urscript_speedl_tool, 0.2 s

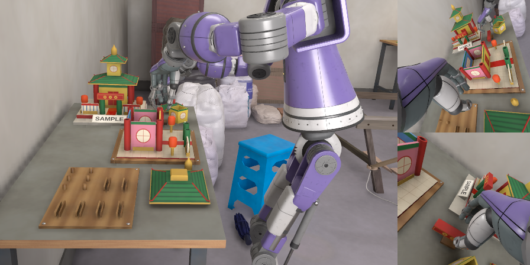R -129 488 1700, 0 100 -1, -100 0 -8, 38, tips 15 20 125, 24 73 125, 6 73 125, -10 40 66. L -78 319 1187, 0 100 0, 57 0 -82, 19, tips 15 -30 124, 23 -64 125, 7 -64 125, -10 -40 66. Base. Camera 1346, 2 33 94, 100 -5 0

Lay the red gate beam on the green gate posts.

speedl(in_tool([-0.018, 0.004, 0.068, 0.00, 0.00, 0.00]), a=5) # right
rq_move(155) # right
set_thumb([0.000, 0.000, 0.000]) # right
set_index([0.000, 0.000, 0.000]) # right
set_middle([0.000, 0.000, 0.000]) # right
set_ring([0.000, 0.000, 0.000]) # right
speedl(in_tool([0.000, 0.000, 0.000, 0.00, 0.00, 0.00]), a=5) # left
rq_move(203) # left
set_thumb([0.000, 0.000, 0.000]) # left
set_index([0.000, 0.000, 0.000]) # left
set_middle([0.000, 0.000, 0.000]) # left
set_ring([0.000, 0.000, 0.000]) # left
set_base([0.000, 0.000, 0.00])
